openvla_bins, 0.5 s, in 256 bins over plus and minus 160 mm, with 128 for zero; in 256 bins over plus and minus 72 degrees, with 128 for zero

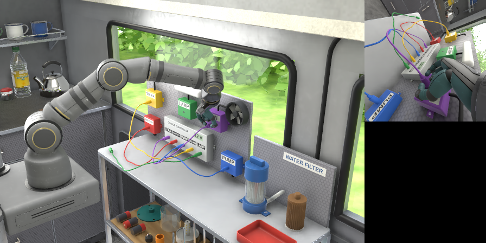R 97 19 1450, 37 83 42, -56 -17 81, 13, tips 14 21 91, 14 58 91, 5 36 62. Base. Camera 747, -1 -93 -37

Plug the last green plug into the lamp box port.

51 109 155 138 154 161 42 128 128 128 128 128 128 128 128 128 128 128 128
